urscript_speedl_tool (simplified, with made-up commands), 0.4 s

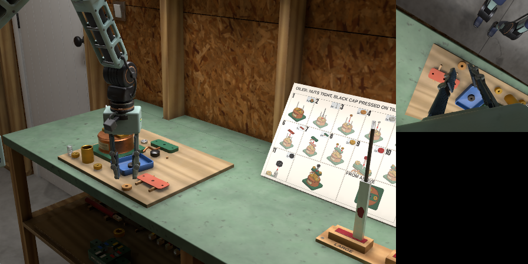R -205 580 1208, -1 100 1, -100 -1 -1, 37. Base. Camera 650, 0 36 93, 100 0 0

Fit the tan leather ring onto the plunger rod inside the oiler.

speedl(in_tool([0.002, 0.001, 0.015, 0.00, 0.00, 0.02]), a=5)
rq_move(187)
set_base([0.000, 0.000, 0.000])
